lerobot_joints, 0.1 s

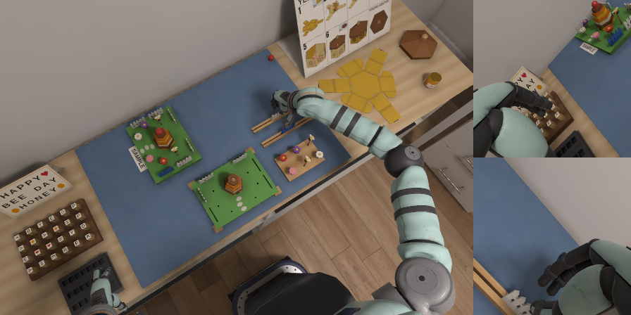R joints 66 55 -56 68 79 -61 44, 669 -312 99, 0 0 -100, 100 4 0, 14, tips 13 25 104, 21 52 105, 6 53 105. L joints 17 122 -12 130 97 -49 65, 418 352 251, 0 0 -100, -100 0 0, 81, tips 13 10 103, 18 -89 104, 3 -89 105. Torso joints 243. Base. Camera 304 80 1098, 27 -17 -95, -52 -85 0
{"right_j1.pos": 66.2, "right_j2.pos": 54.9, "right_j3.pos": -55.9, "right_j4.pos": 67.8, "right_j5.pos": 78.7, "right_j6.pos": -61.2, "right_j7.pos": 44.2, "right_grip.pos": 18, "right_thumb_x.pos": 13.0, "right_thumb_y.pos": 25.4, "right_thumb_z.pos": 104.4, "right_index_x.pos": 20.5, "right_index_y.pos": 52.2, "right_index_z.pos": 105.2, "right_middle_x.pos": 5.5, "right_middle_y.pos": 52.6, "right_middle_z.pos": 105.2, "left_j1.pos": 17.4, "left_j2.pos": 122.5, "left_j3.pos": -12.0, "left_j4.pos": 129.8, "left_j5.pos": 97.4, "left_j6.pos": -48.6, "left_j7.pos": 65.0, "left_grip.pos": 100, "left_thumb_x.pos": 12.7, "left_thumb_y.pos": 10.3, "left_thumb_z.pos": 103.3, "left_index_x.pos": 17.8, "left_index_y.pos": -89.0, "left_index_z.pos": 104.3, "left_middle_x.pos": 3.4, "left_middle_y.pos": -89.5, "left_middle_z.pos": 105.3, "t1.pos": 243.0, "forward.pos": 0.0, "left.pos": 0.0, "turn_left.pos": 0.0}

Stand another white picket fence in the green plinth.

{"right_j1.pos": 64.9, "right_j2.pos": 53.7, "right_j3.pos": -56.3, "right_j4.pos": 65.7, "right_j5.pos": 75.5, "right_j6.pos": -59.0, "right_j7.pos": 45.8, "right_grip.pos": 18, "right_thumb_x.pos": 12.9, "right_thumb_y.pos": 25.7, "right_thumb_z.pos": 104.4, "right_index_x.pos": 20.5, "right_index_y.pos": 51.8, "right_index_z.pos": 105.2, "right_middle_x.pos": 5.5, "right_middle_y.pos": 52.8, "right_middle_z.pos": 105.2, "left_j1.pos": 17.6, "left_j2.pos": 122.6, "left_j3.pos": -12.2, "left_j4.pos": 129.9, "left_j5.pos": 97.4, "left_j6.pos": -48.4, "left_j7.pos": 65.0, "left_grip.pos": 100, "left_thumb_x.pos": 12.7, "left_thumb_y.pos": 10.3, "left_thumb_z.pos": 103.3, "left_index_x.pos": 17.8, "left_index_y.pos": -89.0, "left_index_z.pos": 104.3, "left_middle_x.pos": 3.4, "left_middle_y.pos": -89.5, "left_middle_z.pos": 105.3, "t1.pos": 243.0, "forward.pos": 0.0, "left.pos": 0.0, "turn_left.pos": 0.0}
